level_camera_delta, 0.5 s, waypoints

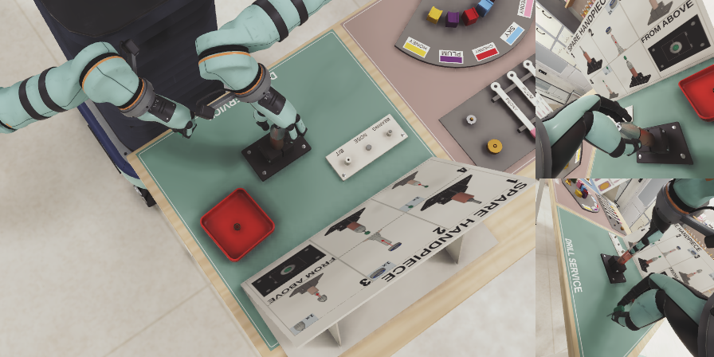R -139 1157 448, 5 100 -2, 93 -5 -36, 2, tips 12 28 104, 13 48 105, 6 38 53. L 27 1128 436, 0 100 0, -91 0 41, 29, tips 13 -18 104, 20 -60 105, 5 -60 105. Base. Camera 1234, 1 95 30, 100 -1 0

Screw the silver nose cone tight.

R500500500500500500498t501509498i501492497m500500500 L500501500500500500488t500495500i500506500m500507500 B500500500
